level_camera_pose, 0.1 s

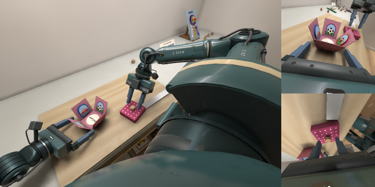R -29 414 357, -30 86 -41, 82 1 -57, 46. L -241 444 262, 48 36 80, 86 -1 -51, 110. Base. Head -54 45. Camera 483, 0 70 71, 100 0 0
R493603339470586459582501443046 L440611315548536580586499449110 B500500500 E500500

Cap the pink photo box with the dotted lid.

R491607338470586459582501443046 L441612317551538577584498445110
